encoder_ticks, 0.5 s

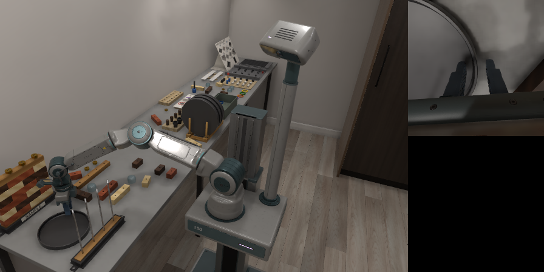R joints 91 72 49 59 129 -67 8, 295 -632 26, 1 -1 -100, -81 -59 0, 28. Torso joints 520. Base. Camera 960 297 980, -79 -35 -50, -42 90 3
3080,2873,2608,2720,3512,1284,2139,28,520,0,0,2048

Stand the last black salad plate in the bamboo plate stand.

3075,2888,2603,2712,3507,1293,2138,28,520,0,0,2048
